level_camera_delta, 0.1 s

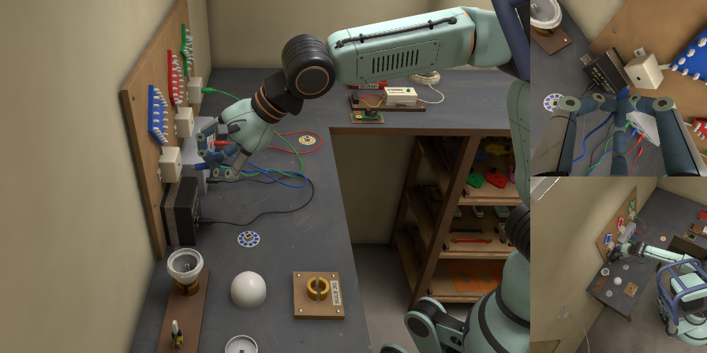R -97 453 635, -64 76 7, -30 -33 90, 0, tips 0 -10 133, 5 2 131, -7 6 134. Base. Camera 1452, 0 60 80, 100 0 0

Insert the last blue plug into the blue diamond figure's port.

R492500500500501500499t500511492i488494491m514489486 B500500500
